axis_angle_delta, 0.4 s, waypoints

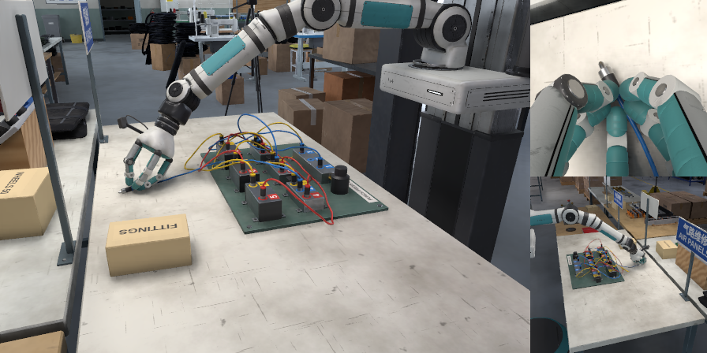R 899 -46 19, 58 27 -77, -69 -33 -64, 10, tips 0 -13 147, 14 -4 147, 8 9 147, -9 9 147, -14 -5 147. Base. Camera 915 960 437, -31 -87 -39, -94 34 0

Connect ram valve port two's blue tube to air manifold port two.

position: -0.1 0.0 -0.3; rotation: 0.70 0.71 -0.08 0.1; gripper: 0.0; thumb: 0.0 0.2 -0.1; index: -0.4 0.2 -0.1; middle: -0.2 0.0 -0.1; ring: 0.3 -0.1 0.0; little: 0.4 0.2 -0.1
base: 0.0 0.0 0.0
